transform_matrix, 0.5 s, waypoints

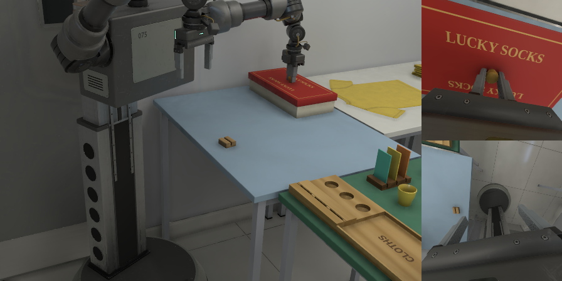R 315 -36 380, 0 0 -100, 0 -100 0, 110. L 141 822 103, 0 0 -100, 91 -41 0, 25. Base. Camera 1227 -1082 822, -57 70 -43, 77 64 3
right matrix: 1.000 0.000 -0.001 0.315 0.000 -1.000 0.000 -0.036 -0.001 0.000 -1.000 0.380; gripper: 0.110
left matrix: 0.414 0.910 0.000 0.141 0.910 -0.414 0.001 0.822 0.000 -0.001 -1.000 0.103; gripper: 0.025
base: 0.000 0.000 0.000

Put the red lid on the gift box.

right matrix: 1.000 0.000 0.000 0.314 0.000 -1.000 0.000 -0.036 0.000 0.000 -1.000 0.380
left matrix: 0.414 0.910 0.003 0.142 0.910 -0.414 0.011 0.820 0.011 -0.001 -1.000 0.093; gripper: 0.000
